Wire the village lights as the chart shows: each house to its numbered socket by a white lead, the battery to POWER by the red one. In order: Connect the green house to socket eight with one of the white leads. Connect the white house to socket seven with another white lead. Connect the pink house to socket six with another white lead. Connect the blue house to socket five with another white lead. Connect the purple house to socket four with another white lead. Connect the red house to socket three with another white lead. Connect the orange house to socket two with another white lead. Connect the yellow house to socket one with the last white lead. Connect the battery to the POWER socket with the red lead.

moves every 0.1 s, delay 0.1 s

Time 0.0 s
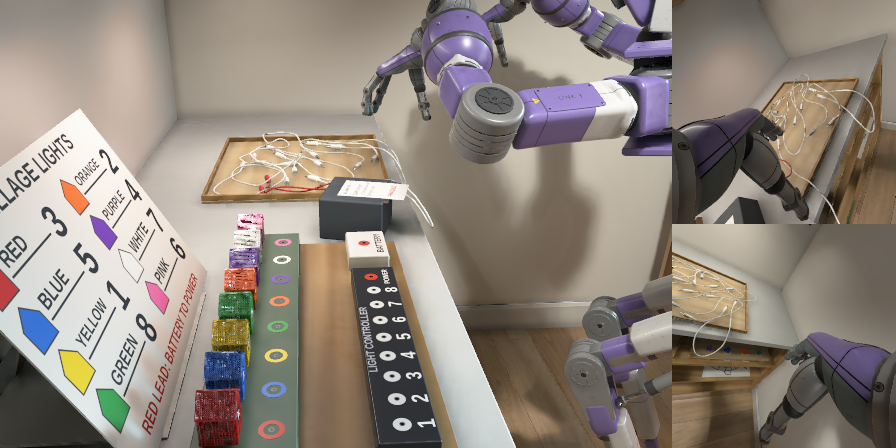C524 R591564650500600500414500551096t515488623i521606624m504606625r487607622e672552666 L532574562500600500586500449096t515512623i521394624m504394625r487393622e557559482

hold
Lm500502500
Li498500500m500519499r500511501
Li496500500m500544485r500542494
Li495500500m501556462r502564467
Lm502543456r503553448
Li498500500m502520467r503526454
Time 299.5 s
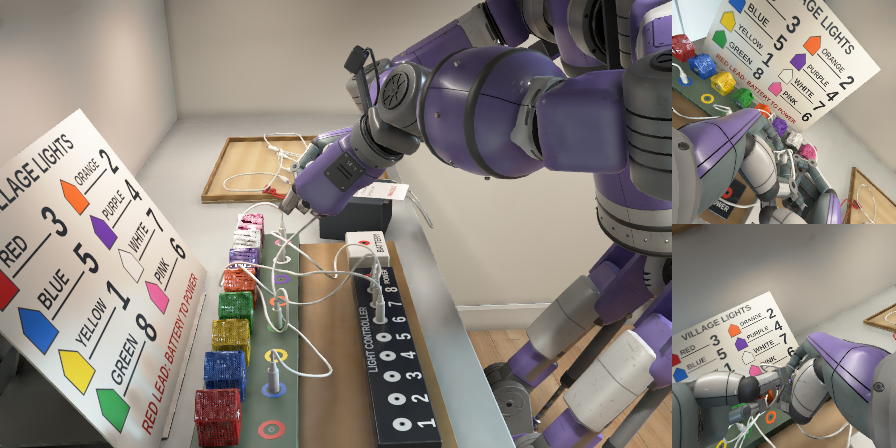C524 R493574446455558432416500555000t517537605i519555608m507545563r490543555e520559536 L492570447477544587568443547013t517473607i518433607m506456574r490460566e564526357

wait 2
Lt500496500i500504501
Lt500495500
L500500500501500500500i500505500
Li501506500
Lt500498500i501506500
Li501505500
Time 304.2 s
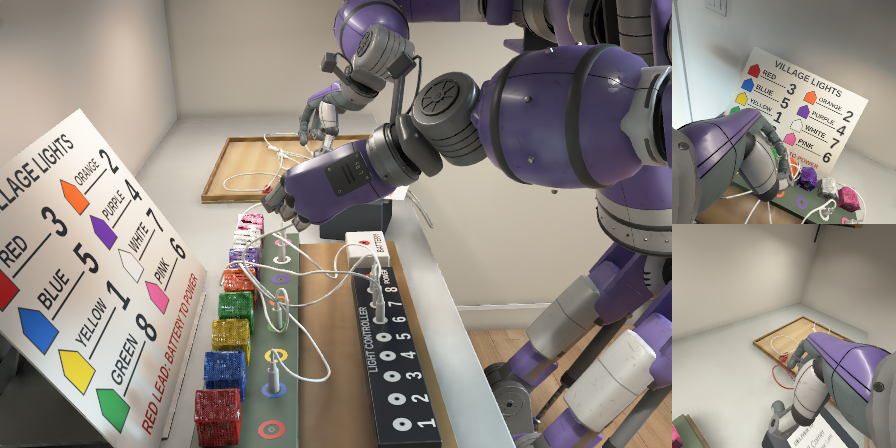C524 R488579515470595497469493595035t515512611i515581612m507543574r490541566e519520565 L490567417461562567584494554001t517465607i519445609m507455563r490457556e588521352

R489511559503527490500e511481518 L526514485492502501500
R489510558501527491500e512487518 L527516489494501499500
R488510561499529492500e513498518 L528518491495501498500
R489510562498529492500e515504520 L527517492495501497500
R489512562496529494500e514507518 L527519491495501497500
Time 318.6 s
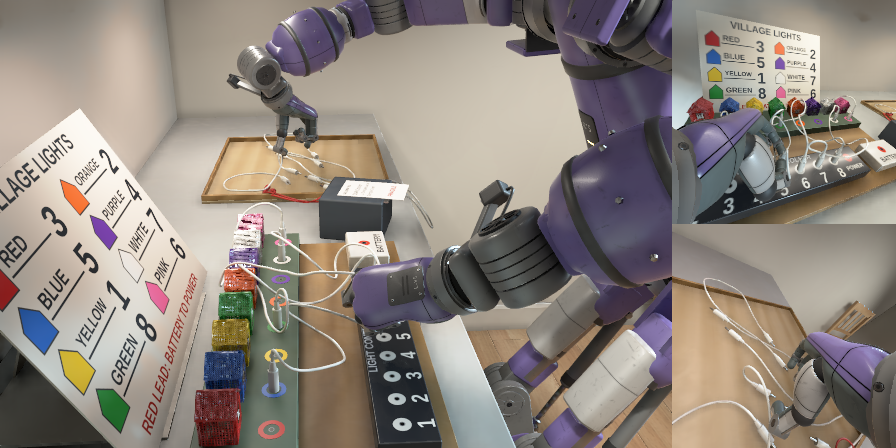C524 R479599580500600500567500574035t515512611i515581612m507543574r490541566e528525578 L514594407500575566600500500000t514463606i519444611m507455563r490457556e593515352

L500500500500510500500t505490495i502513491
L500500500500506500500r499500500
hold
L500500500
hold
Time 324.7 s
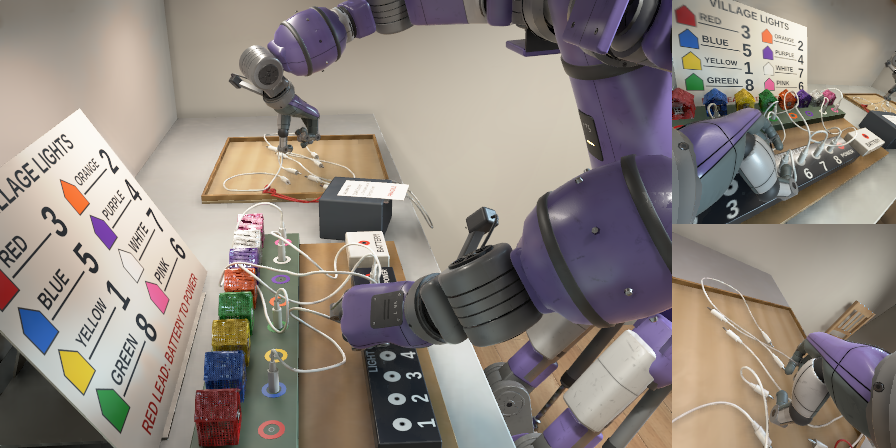C524 R481599580500600500567500575014t517525606i517567608m507543574r490541566e530524580 L514597406513570570599496485014t518473606i518433607m506456574r490460566e590522352

R508506502t500501500i500499500m499500500r500499500 L498488490t500495499i500504499m500500498r500499498
R505512501t500502499i500497499 L497484489t500499500i499500500m500500501r500499500
R501515500t500500501i499502501 L497481489t500501500i500499500m500500501
R498516500 L498479490r500500501
R494515500r500501500 L499479491
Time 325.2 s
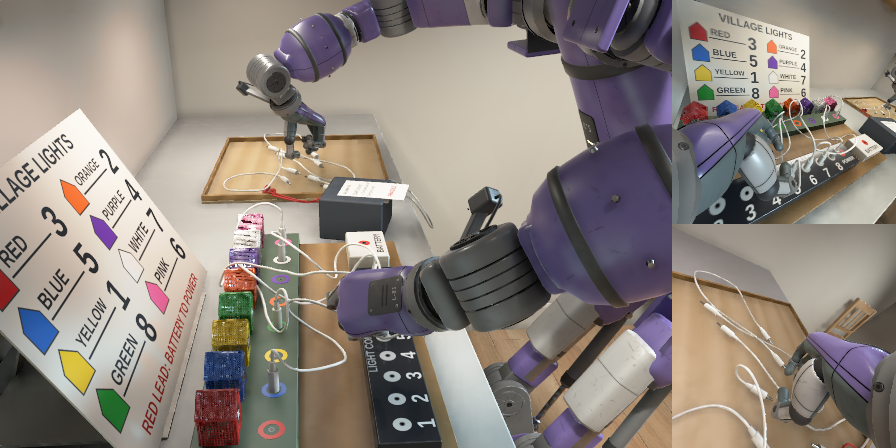C524 R483604581499600500567500574011t517528606i518565607m506543574r490540566e531526581 L513590401513571570599496486011t518472606i517434607m506456574r490459566e591518352

R491513499i500501500 L499481492
R489510499 L498483493
R491508499 L499486494
R495504500
L500497499
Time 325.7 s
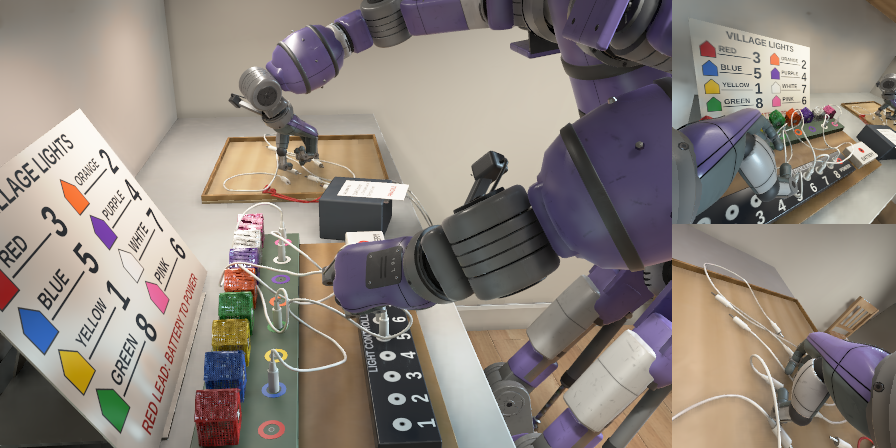C524 R478610580500600500567500574012t517527607i517567608m506543574r490541566e527530576 L512581397513571570599496486012t518472606i518433607m506456575r490459566e593511352

hold
hold
hold
L499500501
L496498502500499502500
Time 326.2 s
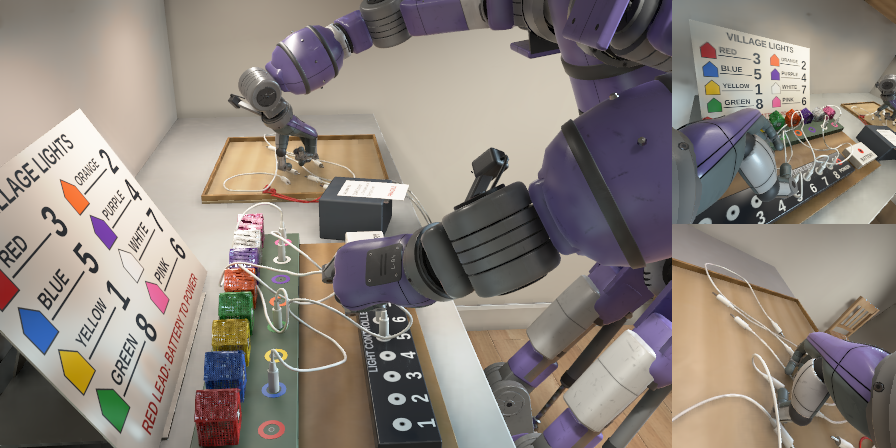C524 R478610580499600500567500574012t517527607i517567608m506543574r490541566e527530575 L512581397513570570599496486012t518472606i518433607m506456575r490459566e593511352

L489495505501497505500
L482491508502495507500
L474486510503493510500
L468481512503490512500
L464476513504487513500
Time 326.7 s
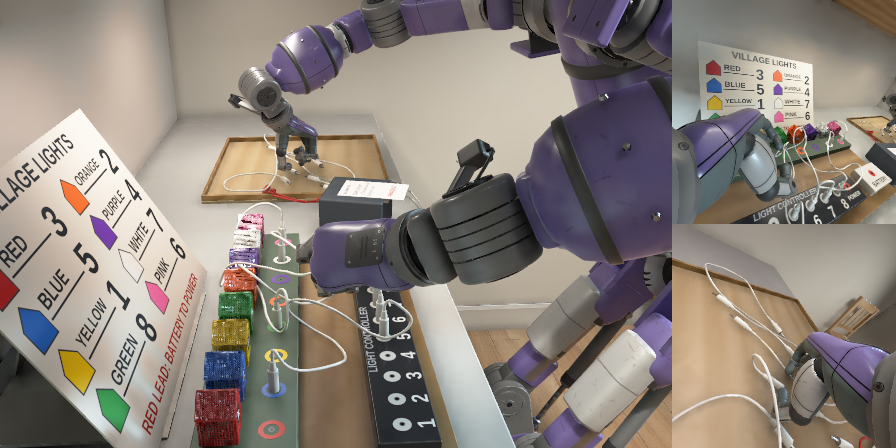C524 R478610580499600500567500574012t517527607i517567608m506543574r490541566e527530575 L503576401499569572599508494012t518472606i518433607m506456575r490459566e592513352

L461472513505485514500
L459468513505483514500
L461467511505481513500
L464466508505479510500
L468467506505478508500
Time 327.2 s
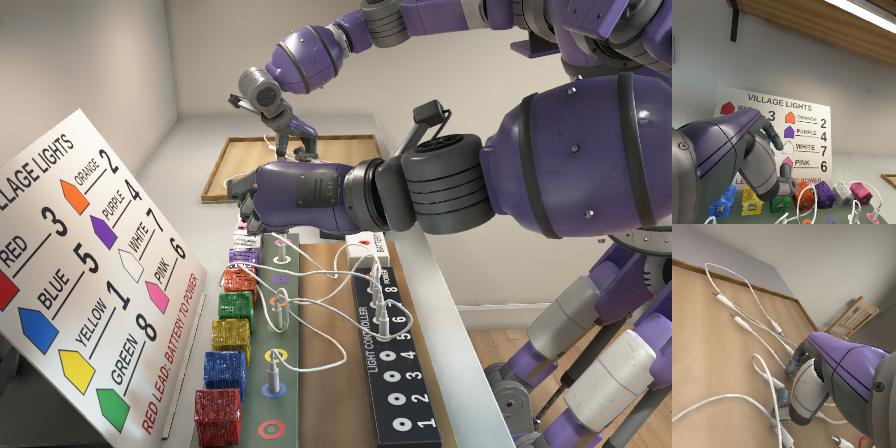C524 R478610580499600500567500574012t517527607i517567608m506543574r490541566e527530575 L482561407463559572593530523012t518472606i518433607m506456575r490459566e589520352

L474471505505478504500
L480476504505479500500e486521503
L488481505504481496500e486522504
L497489506502483492500
L504493507501485490500
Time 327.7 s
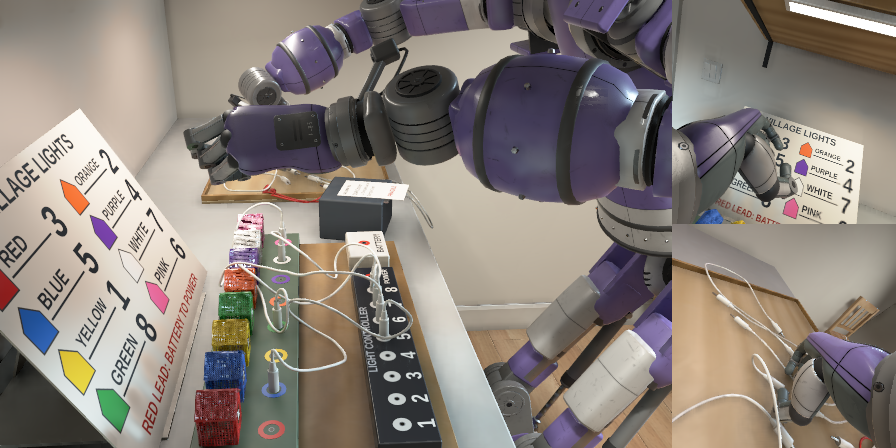C524 R478610580499600500567500574012t517527607i517567608m506543574r490541566e527530575 L471548409439554558578528556012t518472606i518433607m506456575r490459566e583529353

R500501500 L510498508499488488500e484515506
L515502510498491486500e485516506
L519505511497493484500e484514506
L522505511496496484500e485512506
L524506510495498485500e486510506
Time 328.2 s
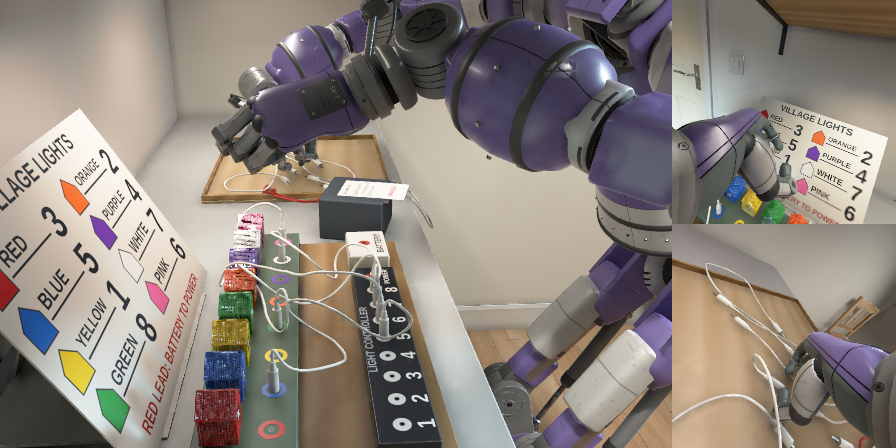C524 R478610580499600500567500574012t517527607i517567608m506543574r490541566e527530575 L478549413444569546571511570012t518472606i518433607m506456575r490459566e575536355

L525506509494500486500e487508506
L524505508494501487500e488506505
L521504506495501489500e490505505
L517503504496501491500e492504504
L512502502497501493500e494503503
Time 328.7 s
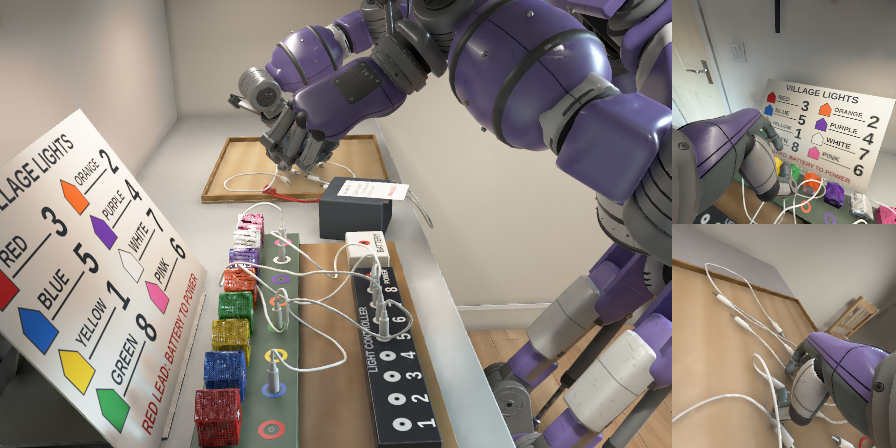C524 R478610580499600500567500574012t517527607i517567608m506543574r490541566e527530575 L491552417461584539572502569012t518472606i518433607m506456575r490459566e569540358

L507501501497501496500
L503500501
hold
hold
R499505499500503499500
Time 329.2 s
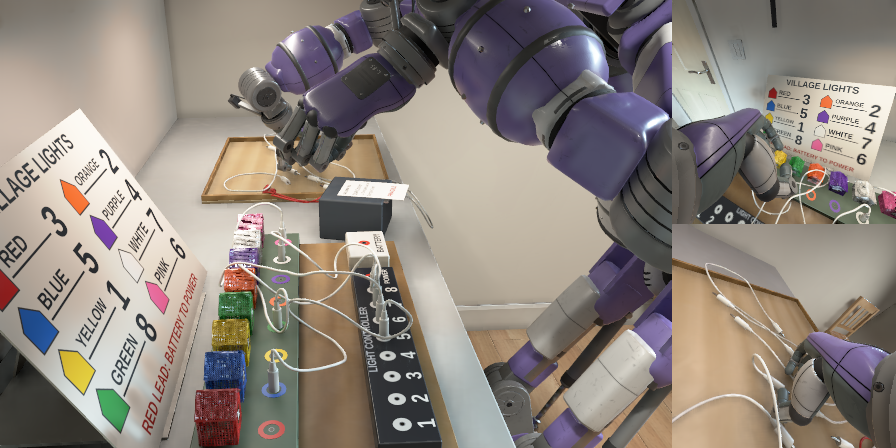C524 R478610580499600500567500574012t517527607i517567608m506543574r490541566e527530575 L494552417466587536573500568012t518472606i518433607m506456575r490459566e567541359

R499509498499506499500
R499510498499505499500
R499508500
hold
hold
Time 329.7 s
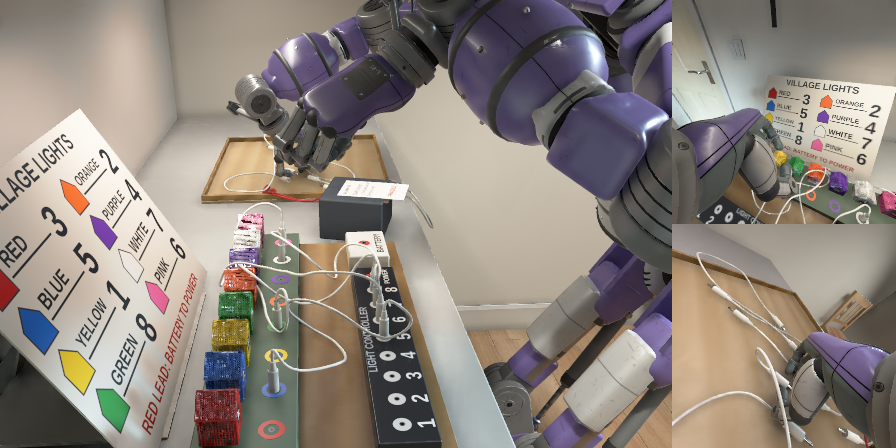C524 R478614580501600499572500570012t517527607i517567607m506543574r490541566e525533572 L494552417466587536573500568012t518472606i518433607m506456575r490459566e567541359

hold
Rt500500499
hold
hold
hold
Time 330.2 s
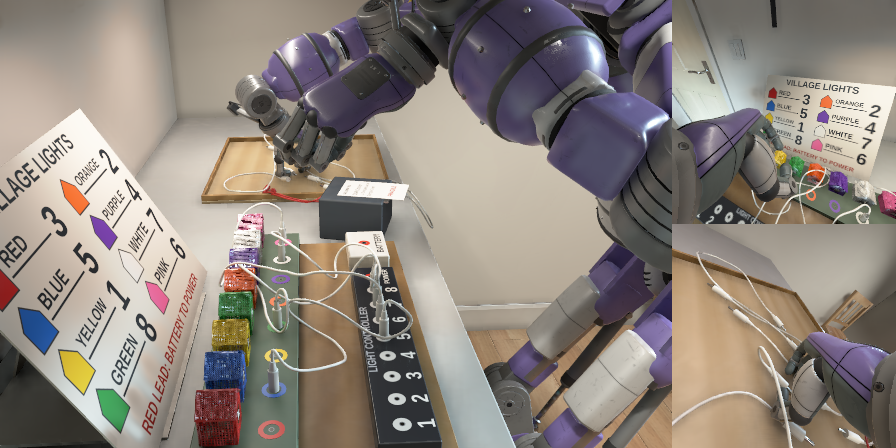C524 R478614580500600499572500570012t517528606i517567607m506543574r490541566e525533572 L494552417466587536573500568012t518472606i518433607m506456575r490459566e567541359

Rt500504500i500495500
Rt500504501
R500501500
Rt500503500i500495500
Ri501495500
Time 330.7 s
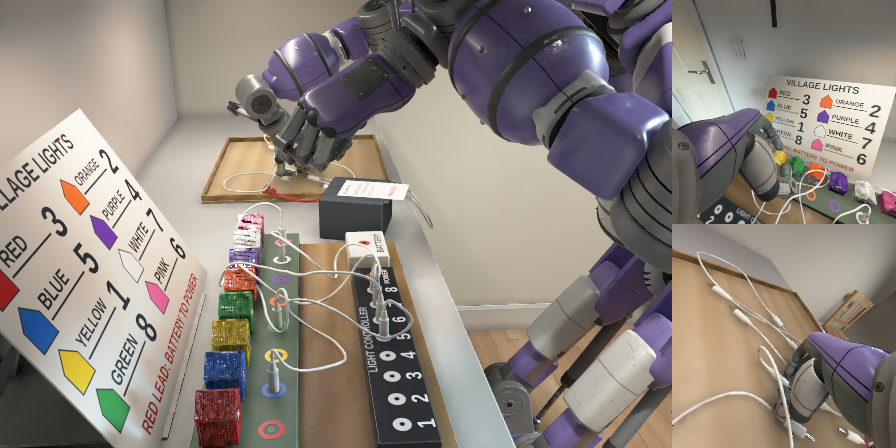C524 R478614580500600499572501570007t517531607i518563608m506543574r490541566e525533572 L494552417466587536573500568012t518472606i518433607m506456575r490459566e567541359

Rt500502500
Rt500502500i501495500
Rt500503500i500495500
Rt500503500i500495500
Rt501503498i501496498
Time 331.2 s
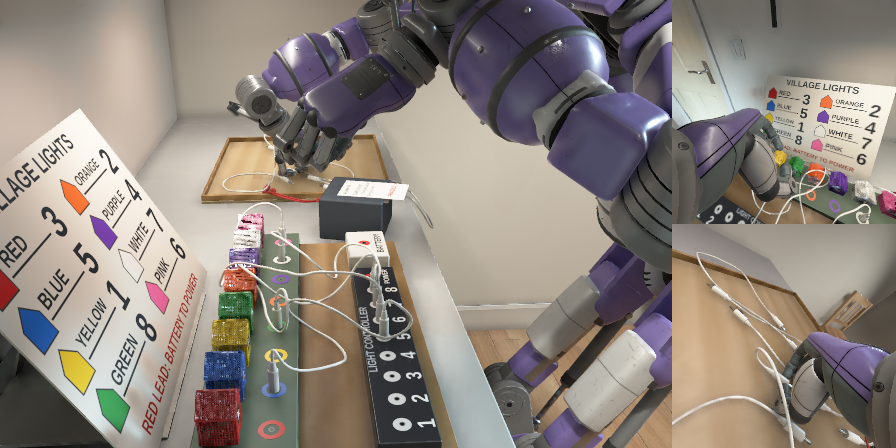C524 R478614580501600499572500570001t517534607i518557608m506543574r490541566e525533572 L494552417466587536573500568012t518472606i518433607m506456575r490459566e567541359

Rt501512493i502489493m501500497r500500497
Rt503519488i504482488
Rt502520487i504481487m500500497r500500497
Rt503519489m500500497r500500497
Rt503519489m500500497r500500497
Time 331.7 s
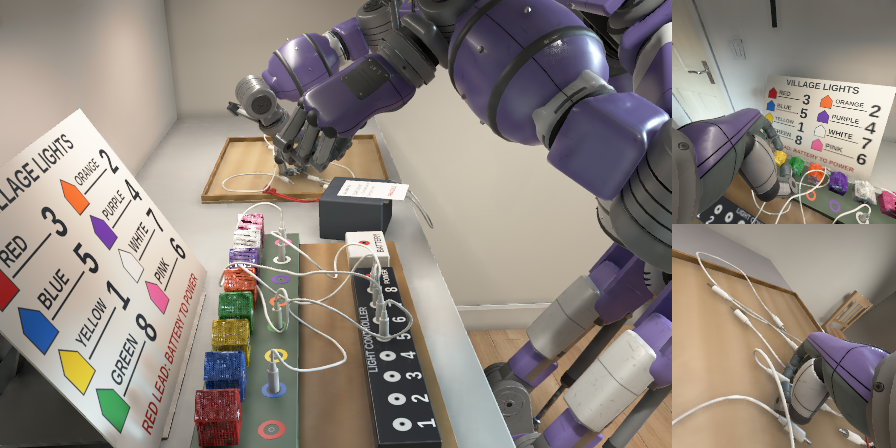C524 R478614580501600499572500570000t517537605i519555607m506543571r490541563e525533572 L494552417466587536573500568012t518472606i518433607m506456575r490459566e567541359

Rm500500497
Ri504481487m500500497r500500497
R500492500 L499502507502500499500
R499479499m500500497r500501497 L496504518505500498500
R499469493501494501500e505479511 L494506530508500498500
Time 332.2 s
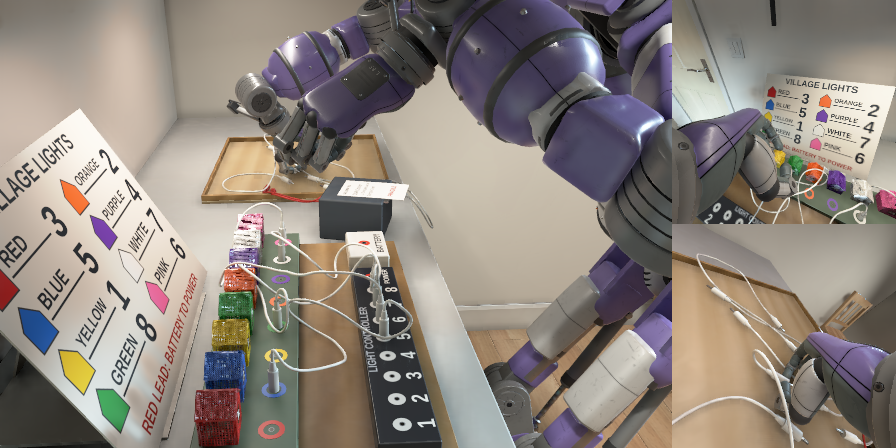C524 R478612580500600499572500570000t517537605i519555608m506543566r490541559e525533573 L494553419466586538573498568012t518472606i518433607m506456575r490459566e566542359

R500467483502484503500t503520488i504480486m500501497r500501498e507475514 L493508538510500497500
R501472473503474504500 L492510543512500497500
R501483467503470504500 L492509543512500497500
R500490465503468505500i504480486m500501499r499501499 L492509543512500497500
R501491462502467507500 L491510544512500496500
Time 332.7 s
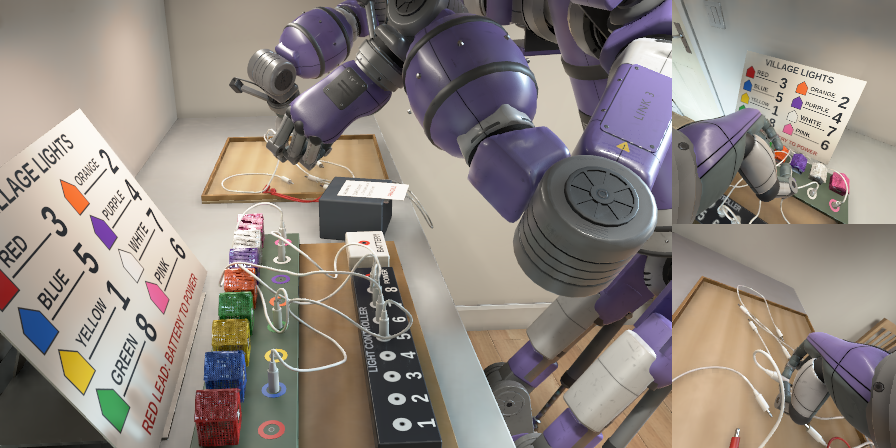C524 R478599568494600503541500591000t517537605i519555608m506544563r490542556e529523579 L490557440471579554573482566012t518472606i518433607m506456575r490459566e552553372

R501491462501467509500e506491506 L492510544512500497500e481516530
R502491461501467511500e505492505 L492509545512500497500
R501491461499469512500e506495506 L492509543512500497500
R502491460497469514500e509497509 L492510545512500497500
R501491461496470515500 L492510544512500497500
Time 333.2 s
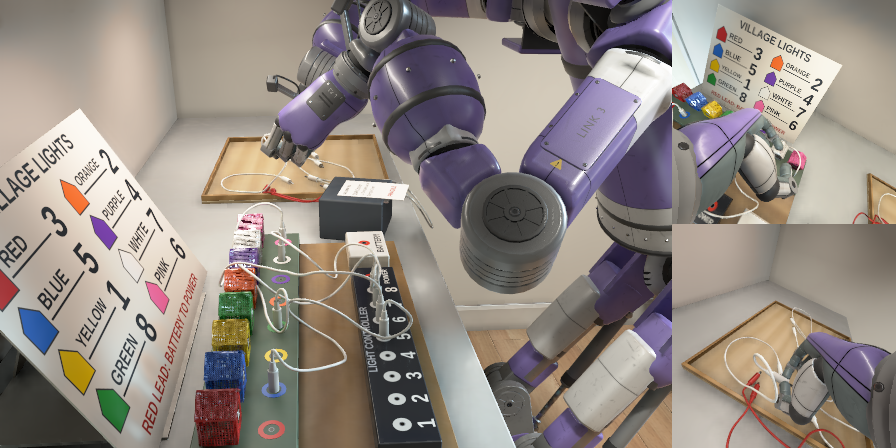C524 R477594548475597495484501599000t517537606i519555608m506545563r489543556e531519582 L486561463475567570571464560012t518472606i518433607m506456575r490459566e542562388

R501490460494470517500 L492509545512500497500
R501491459491472517500 L492510544512500497500
R501491458488473518500e519515515 L492510545512500497500
R501491459485475518500e519514514 L492511543511500497500
R500492461483477519500e520518513 L492514542508500498500
